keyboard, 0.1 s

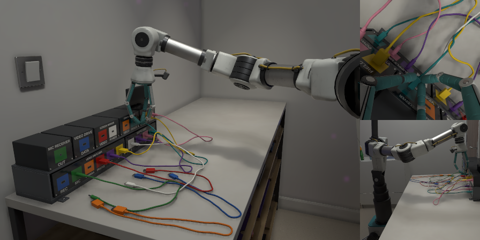R -145 269 1023, -10 99 9, -19 7 -98, 7, tips 0 -13 199, 6 5 197, -6 7 198. Base. Camera 393, 0 25 97, 100 1 0

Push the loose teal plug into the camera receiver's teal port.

> a1 r1 x7
